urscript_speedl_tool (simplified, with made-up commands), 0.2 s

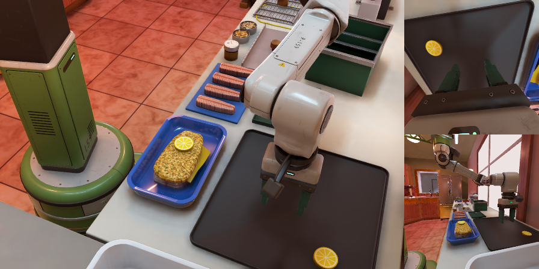R 154 626 471, 0 100 0, -94 0 35, 58. Base. Camera 1559, 0 69 72, 100 0 0

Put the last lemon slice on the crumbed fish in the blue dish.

speedl(in_tool([0.090, -0.205, 0.008, -0.02, -0.02, 0.00]), a=5)
rq_move(99)
set_base([0.000, 0.000, 0.00])
